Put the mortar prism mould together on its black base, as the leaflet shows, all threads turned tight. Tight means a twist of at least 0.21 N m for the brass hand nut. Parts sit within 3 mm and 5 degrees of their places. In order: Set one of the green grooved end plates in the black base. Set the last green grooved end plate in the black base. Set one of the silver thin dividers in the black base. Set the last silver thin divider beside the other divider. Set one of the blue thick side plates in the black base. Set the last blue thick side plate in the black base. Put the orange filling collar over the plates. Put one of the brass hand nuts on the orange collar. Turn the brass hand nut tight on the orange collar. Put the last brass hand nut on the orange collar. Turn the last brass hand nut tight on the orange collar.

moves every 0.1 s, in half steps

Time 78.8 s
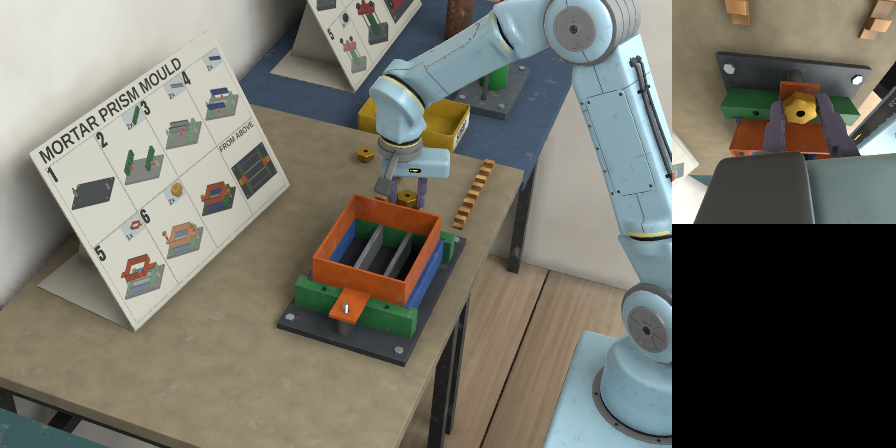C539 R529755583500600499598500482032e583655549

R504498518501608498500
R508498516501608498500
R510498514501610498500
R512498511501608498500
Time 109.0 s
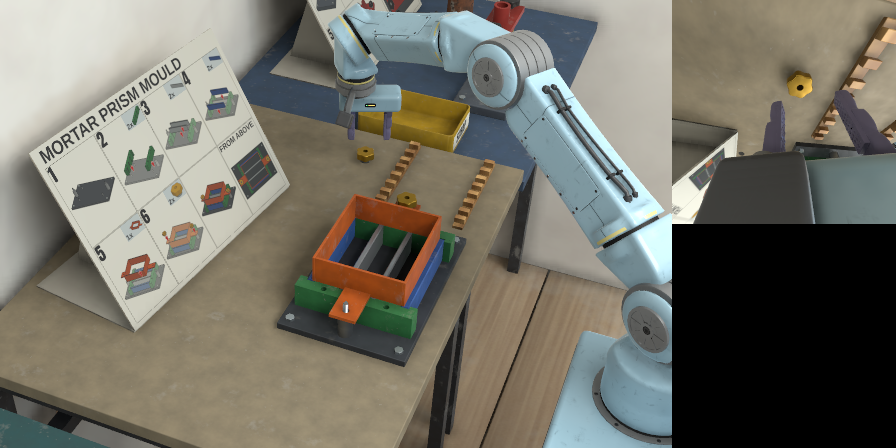C539 R512760636500600500600500501050e565690577

R501552498
R503544500
R500532500
R502518501500500500493
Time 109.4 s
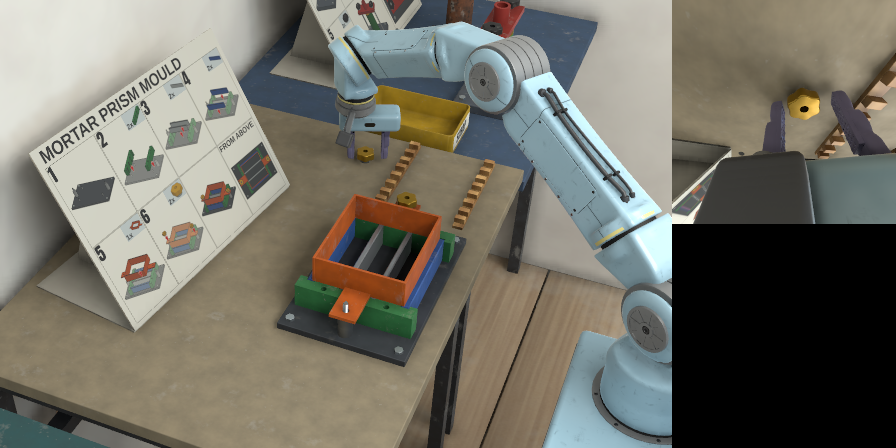C539 R512769636500600500600500501045e565693579

R503508500
R503504500500500500480
R503500500
hold
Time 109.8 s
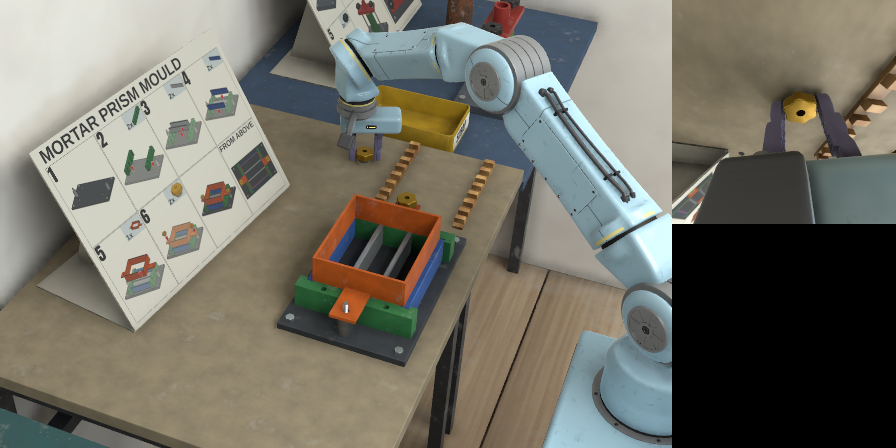C539 R513770636500600500600500501032e565693579

R502500501
hold
hold
hold
R500476500
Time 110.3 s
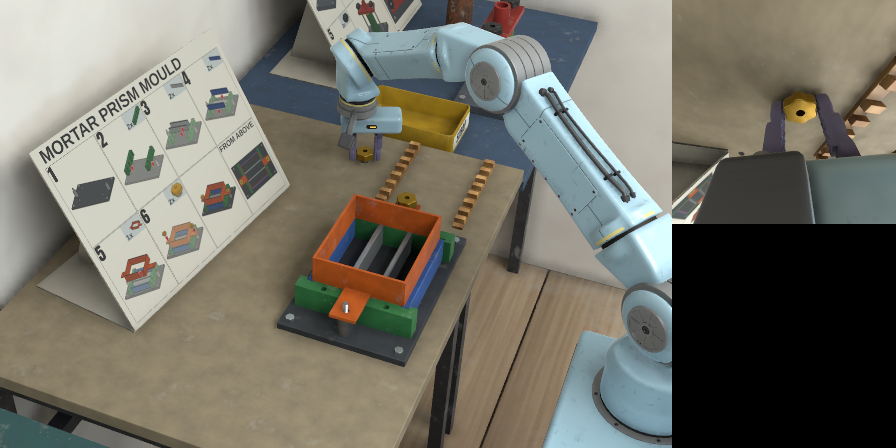C539 R513770636500600500600500501032e565693579

R500450497500498500500
R500424483500486500500
R499410467500468500500
R499418443500442500500
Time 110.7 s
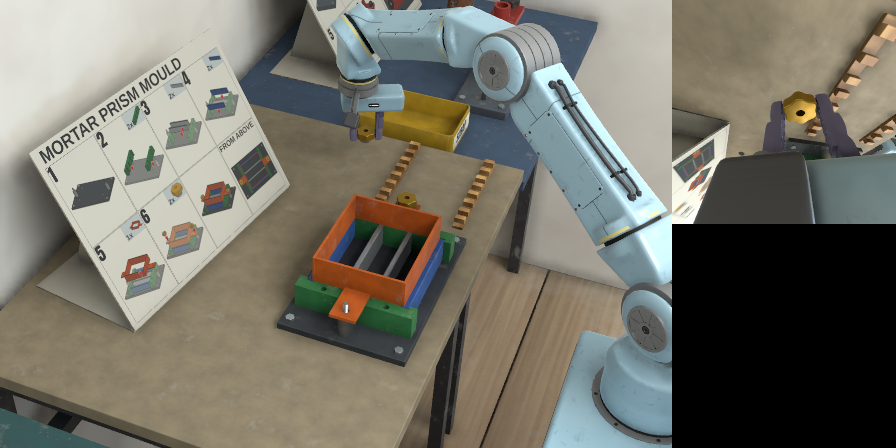C539 R513754632499600500599501513032e568684575

R497442424500424500500e533434464
R497464417500416500500
R499476416498412499500
R497486414498414499500
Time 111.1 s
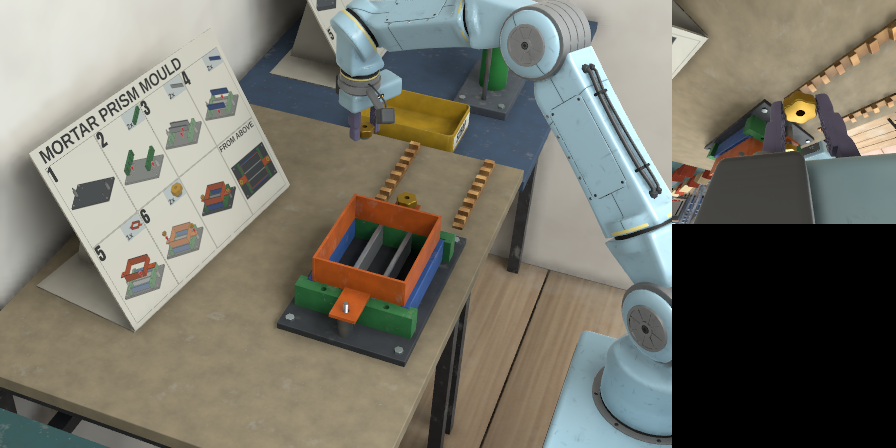C539 R513745614500600500573500569032e574671567

R497490414500414500500
R497488414500414500500
R497488412500414500500
R498490413499414502500e525472479
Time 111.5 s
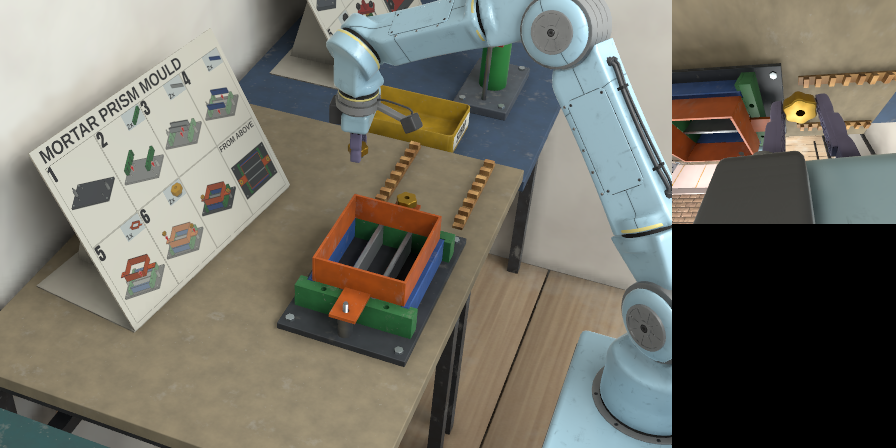C539 R512743595500600500515500599032e579663560

R499490416499414502500e523478482
R497490417498416499500e517480480
R495488413500414500500e514480480
R497488414500414500500
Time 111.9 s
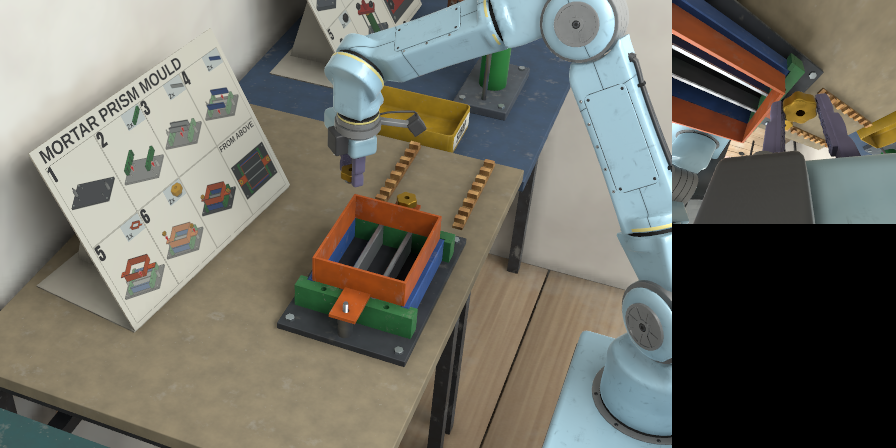C539 R512741576500600500451500587032e584658556

R499490416499414502500
R497490414497416500500
R497488414498414499500
R498490413500414500500
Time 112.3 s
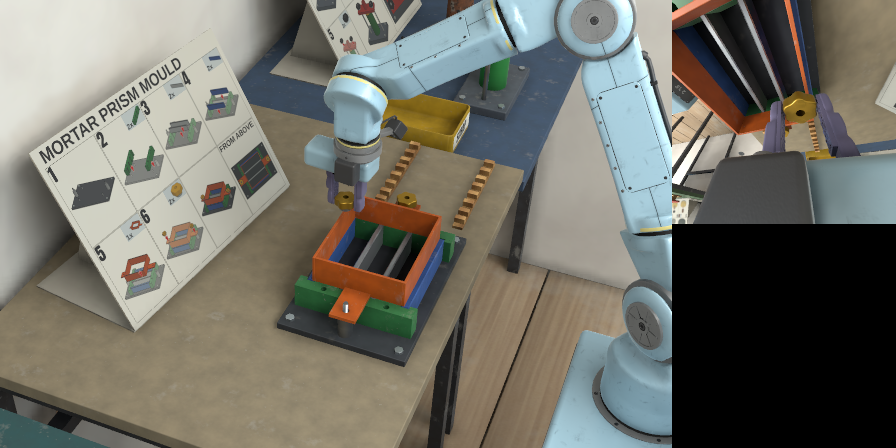C539 R511739557500600499408500538032e585655551

R497490414499414502500
R497494414497414500500e497500498
R497502414498414499500e489506502
R497518417500418500500e479510505
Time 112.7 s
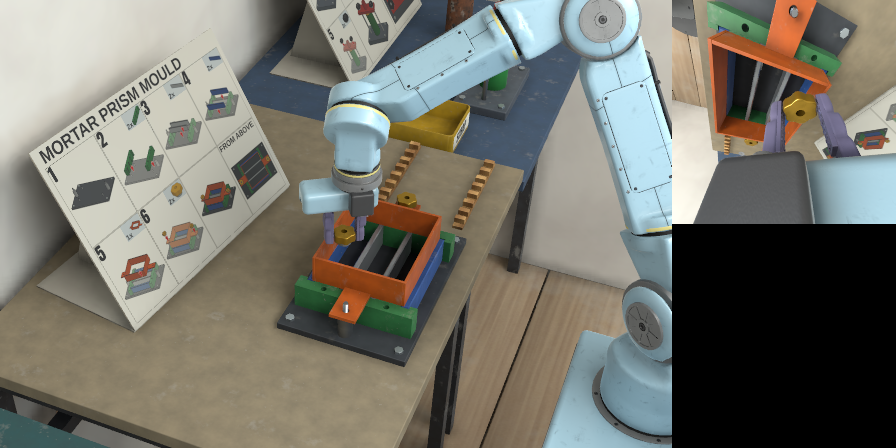C539 R511738540500600499402500481032e584655550

R499534426500426500500e471516509
R498548447497446500500e467522511
R499550470497470500500e472522512
R501536488
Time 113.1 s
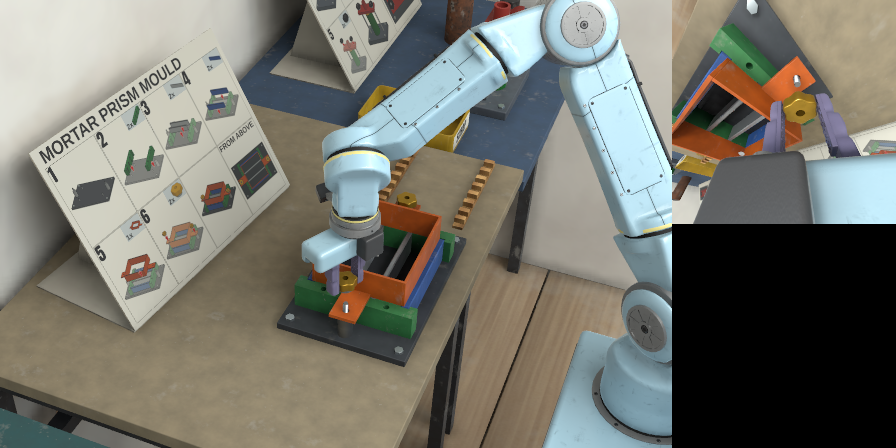C539 R511747526501600499423500436032e578659552

R501522498500498500500
R500508500
hold
R500500500
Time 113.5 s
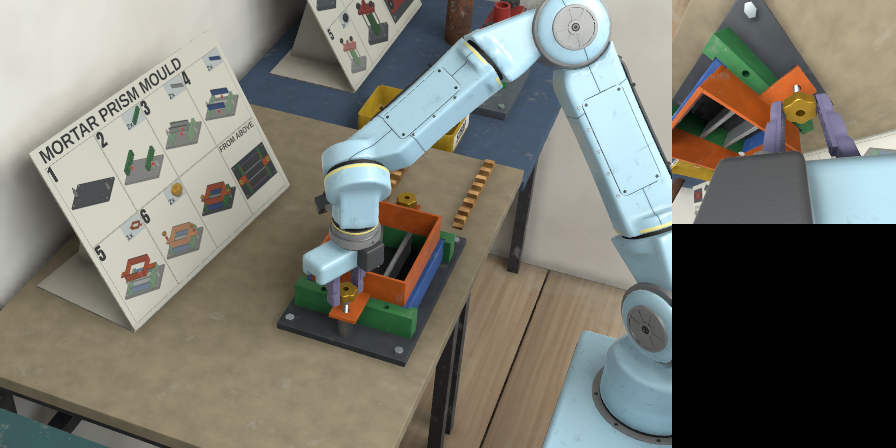C539 R511750526501600499424500435032e576660552

hold
hold
R500502500
R500508500
R500510500
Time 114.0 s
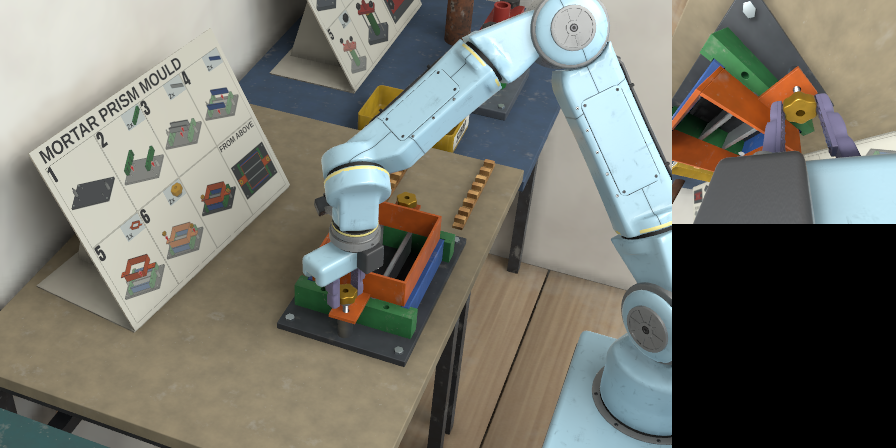C539 R511751526501600499424500435032e576660553

R500510500
R502510501
R502512501
R500510500
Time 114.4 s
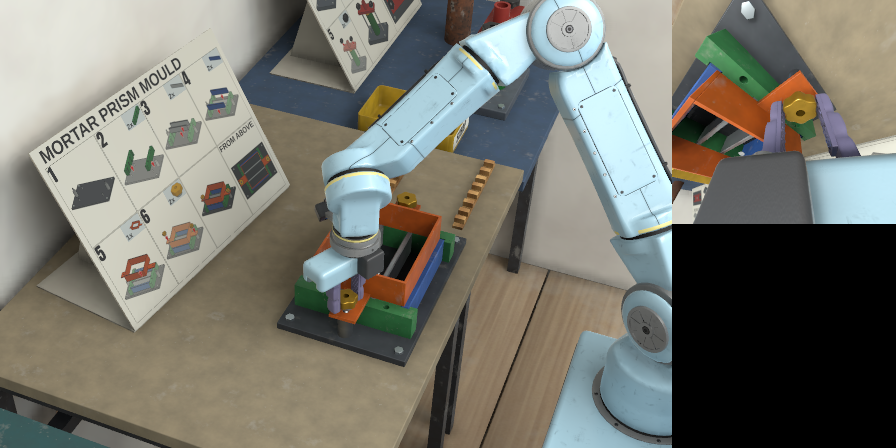C539 R511754526501600499424500435032e575661553

R500506500
hold
hold
R503502495502542501500e501478464
R507500490503586502500
